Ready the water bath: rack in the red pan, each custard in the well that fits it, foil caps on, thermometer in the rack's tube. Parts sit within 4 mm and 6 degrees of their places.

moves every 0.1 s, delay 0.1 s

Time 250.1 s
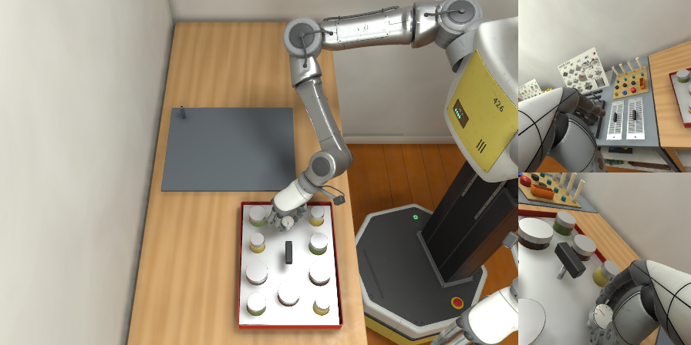C557 R519801406500600500407500462031t515526634i526573635m507573635r488546560e530717498 L594728310500600500586500551104t509510633i525388635m506387635r489387631e699659306

Rt500513498m499494499
Rt500513498
Rt500513498
Rt500507499i500497500m500497499
R500500502t500500499i501500500m501500500
Ri500501500m501501500
R501499501t500499500
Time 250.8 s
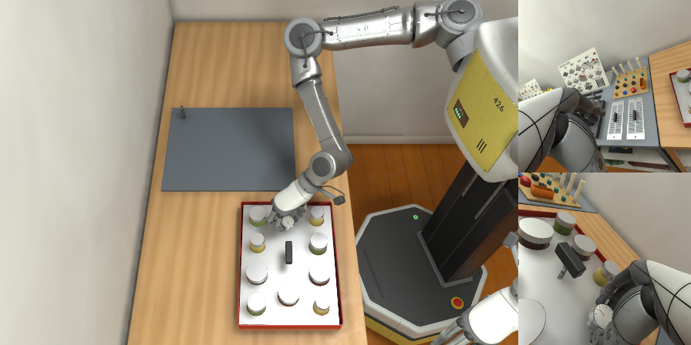C557 R519801406500600500407500462033t514525634i527573636m507574636r488546560e530718498 L594728310500600500586500551104t509510633i525388635m506387635r489387631e699659306

R501499501i499501500m500501500
Rt500499500i500501500m500501500
Rt499496500i500505500m500505500r500500501
Rt499492500i500510500m500509500r500498505
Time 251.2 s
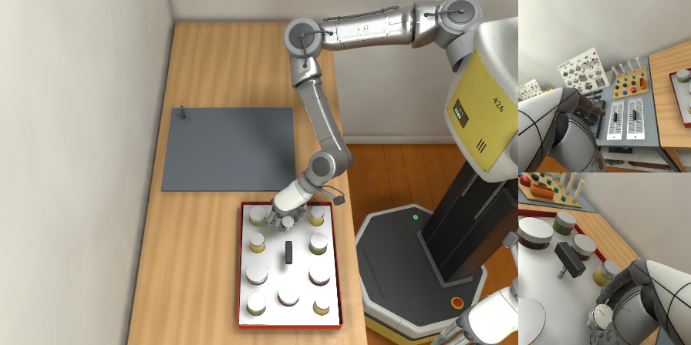C557 R519801406500600500407500462036t514523634i526575635m507575636r488546560e530718498 L594728310500600500586500551104t509510633i525388635m506387635r489387631e699659306

R501496501t498490500i500512500m500511500r501497507
R501489501t498490500i500511500m500511500r501498507
R501479501t499495500r500499506
R501469502r500500504
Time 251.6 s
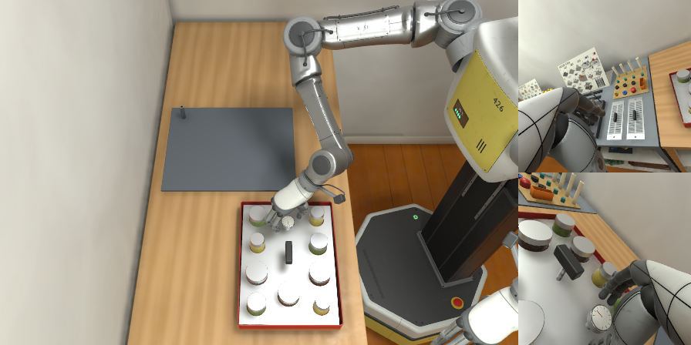C557 R519799406500600500407500462061t512512634i526589636m507589636r489543568e530717498 L593728310500600500586500551104t509510633i525388635m506387635r489387631e699659306

R504461504e497471505
R509457507e498468508
R514459511e499470510 Le497500498
R518467515e499476510
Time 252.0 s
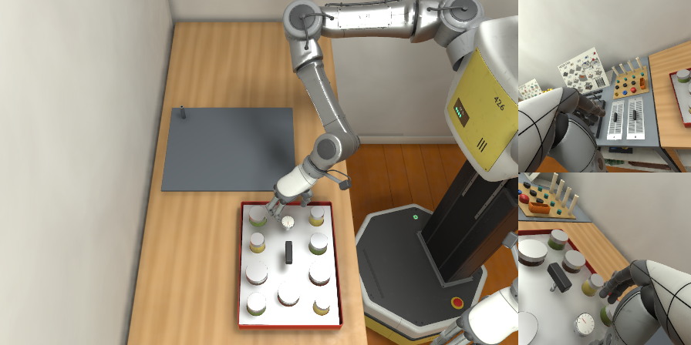C557 R521783407500600499407500462064t512511634i526590636m507590636r489543571e529706501 L594728309500600500586500551104t509510633i525388635m506387635r489387631e699658306

R518477516
R514484513
R510492508
hold
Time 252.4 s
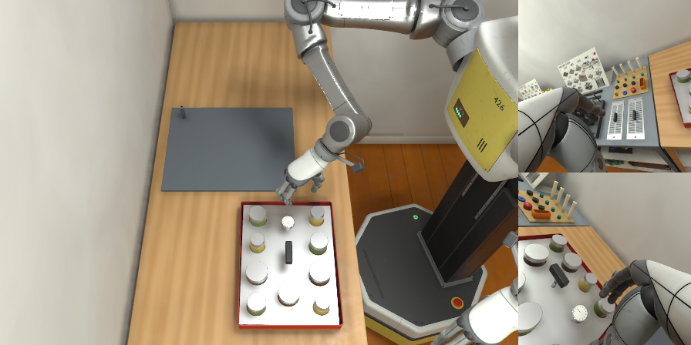C557 R528774413500600499407500462064t512511634i526590636m507591636r489543571e529699506 L594728310500600500586500551104t509510633i525388635m506387635r489387631e699659306

hold
hold
R501499502
hold
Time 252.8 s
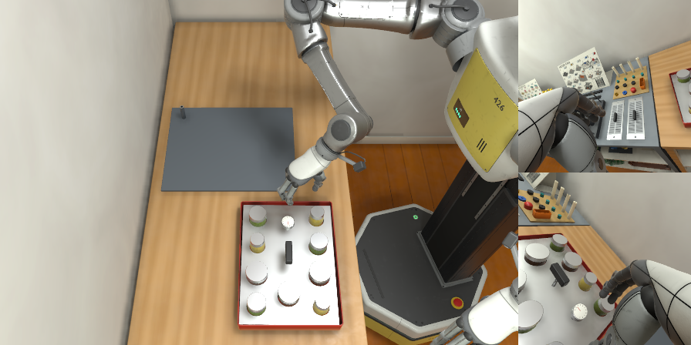C557 R528774413500600500407500462064t512511634i526590636m507591636r489543571e529699506 L593729309500600500586500551104t509510633i525388635m506387635r489387631e699659306

hold
hold
hold
hold
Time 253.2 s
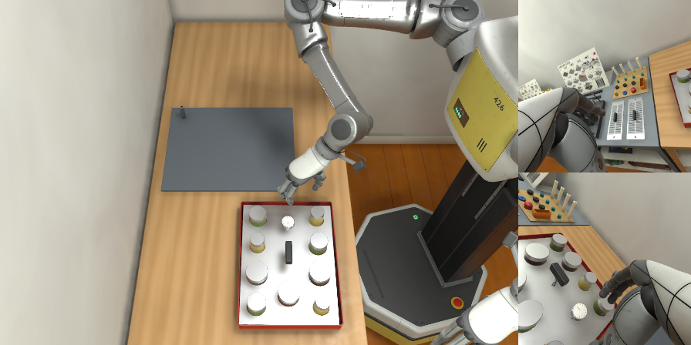C557 R528774413500600500407500462064t512511634i526590636m507591636r489543571e529699506 L594728310500600500586500551104t509510633i525388635m506387635r489387631e699659306

hold
hold
hold
hold
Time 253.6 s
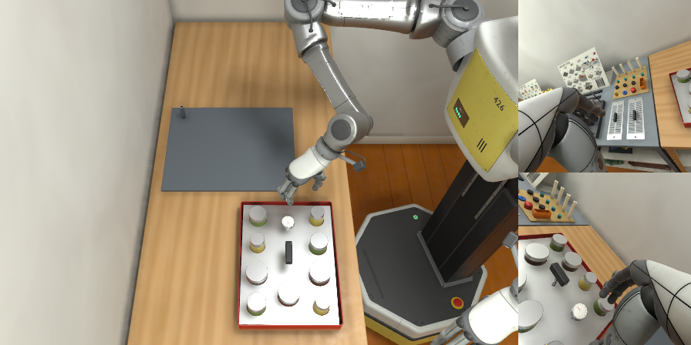C557 R528774413500600500407500462064t512511634i526590636m507591636r489543571e529699506 L594728310500600500586500551104t509510633i525388635m506387635r489387631e699659306

done
